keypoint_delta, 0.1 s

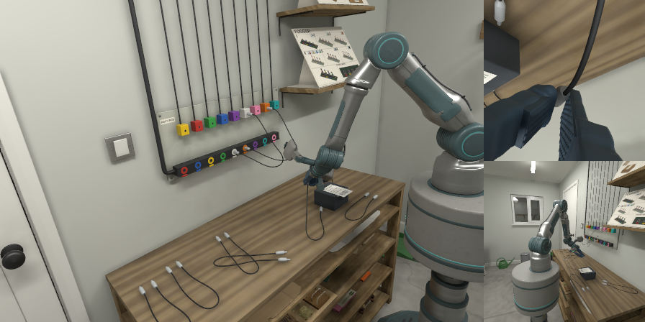R 232 553 1164, -18 68 71, -93 -36 10, 9. Base. Camera 716, -3 35 94, 100 9 0

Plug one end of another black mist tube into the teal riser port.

R520446508452498489470501482 B500500500
